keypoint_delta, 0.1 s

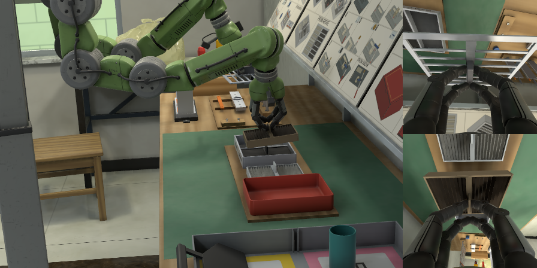R 158 511 1774, 5 94 35, -100 7 -6, 0, tips 18 -7 146, 18 7 146, -18 5 145, -18 -4 145. L 118 408 2066, 44 89 8, -17 0 99, 5, tips 19 11 146, 18 -11 146, -18 -8 146, -18 8 146. Base. Camera 1482, -1 29 96, 100 5 0

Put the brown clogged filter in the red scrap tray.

R504499446503500498503501498t500522487i500467478m500469480r500531479 L500500500501500495499500505t500476486i500535477m500527484r500473484 B500500500
